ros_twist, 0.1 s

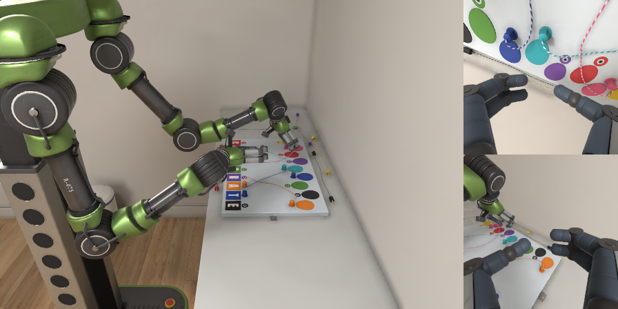R 557 48 1120, 83 55 -11, 56 -79 25, 25, tips 0 -22 129, 12 21 130, -12 21 131. L 698 340 966, 45 -6 -89, -27 94 -20, 34, tips 0 26 129, 12 -25 131, -12 -25 130. Base. Camera 504 -871 1629, -4 87 -50, 100 3 -3

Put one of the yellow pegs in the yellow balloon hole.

right_twist: {linear: {x: 0.000, y: 0.000, z: 0.000}, angular: {x: 0.00, y: 0.00, z: 0.00}}
right_gripper: {position: 0.025}
right_thumb: {thumb_x: 0.000, thumb_y: 0.000, thumb_z: 0.000}
right_index: {index_x: 0.000, index_y: 0.000, index_z: 0.000}
right_middle: {middle_x: 0.000, middle_y: 0.000, middle_z: 0.000}
left_twist: {linear: {x: 0.120, y: 0.021, z: -0.034}, angular: {x: 0.32, y: 0.33, z: -0.48}}
left_gripper: {position: 0.034}
left_thumb: {thumb_x: 0.000, thumb_y: 0.000, thumb_z: 0.000}
left_index: {index_x: 0.000, index_y: 0.000, index_z: 0.000}
left_middle: {middle_x: 0.000, middle_y: 0.000, middle_z: 0.000}
cmd_vel: {linear: {x: 0.000, y: 0.000}, angular: {z: 0.00}}
